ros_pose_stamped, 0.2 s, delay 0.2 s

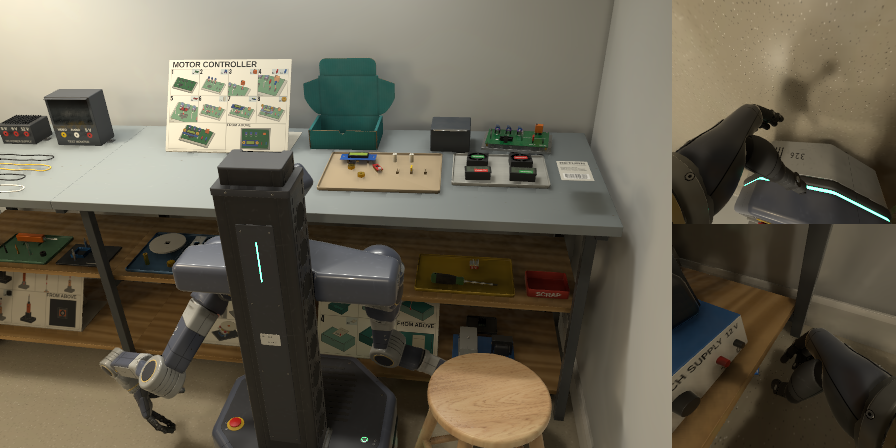R 297 -593 70, 52 5 -86, 10 -100 0, 17, tips 15 24 124, 15 69 126, 6 44 74, -10 40 66, -21 39 60. L 25 425 167, 26 -89 -38, 48 -23 85, 96, tips 15 12 123, 21 -106 124, 4 -106 125, -13 -107 122, -28 -104 102. Base. Camera -1145 -399 1545, 84 20 -50, 20 -98 -6
right_pose: {position: {x: 0.2971, y: -0.5934, z: 0.0699}, orientation: {x: -0.962, y: -0.048, z: -0.269, w: 0.013}}
right_gripper: {position: 0.0170}
right_thumb: {thumb_x: 0.0148, thumb_y: 0.0245, thumb_z: 0.1241}
right_index: {index_x: 0.0155, index_y: 0.0694, index_z: 0.1256}
right_middle: {middle_x: 0.0060, middle_y: 0.0436, middle_z: 0.0742}
right_ring: {ring_x: -0.0100, ring_y: 0.0405, ring_z: 0.0657}
right_little: {little_x: -0.0212, little_y: 0.0393, little_z: 0.0599}
left_pose: {position: {x: 0.0253, y: 0.4251, z: 0.1666}, orientation: {x: 0.782, y: 0.281, z: -0.033, w: 0.555}}
left_gripper: {position: 0.0960}
left_thumb: {thumb_x: 0.0150, thumb_y: 0.0120, thumb_z: 0.1231}
left_index: {index_x: 0.0211, index_y: -0.1057, index_z: 0.1242}
left_middle: {middle_x: 0.0040, middle_y: -0.1062, middle_z: 0.1253}
left_ring: {ring_x: -0.0125, ring_y: -0.1069, ring_z: 0.1215}
left_little: {little_x: -0.0281, little_y: -0.1044, little_z: 0.1022}
base: {forward: 0.0000, left: 0.0000, turn_left: 0.000}

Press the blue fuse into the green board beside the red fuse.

right_pose: {position: {x: 0.3082, y: -0.5941, z: 0.0529}, orientation: {x: -0.949, y: -0.054, z: -0.311, w: 0.019}}
right_gripper: {position: 0.0160}
right_thumb: {thumb_x: 0.0153, thumb_y: 0.0253, thumb_z: 0.1240}
right_index: {index_x: 0.0147, index_y: 0.0693, index_z: 0.1255}
right_middle: {middle_x: 0.0060, middle_y: 0.0435, middle_z: 0.0748}
right_ring: {ring_x: -0.0100, ring_y: 0.0404, ring_z: 0.0666}
right_little: {little_x: -0.0212, little_y: 0.0393, little_z: 0.0589}
left_pose: {position: {x: 0.0253, y: 0.4250, z: 0.1667}, orientation: {x: 0.783, y: 0.281, z: -0.033, w: 0.554}}
base: {forward: 0.0000, left: 0.0001, turn_left: 0.000}
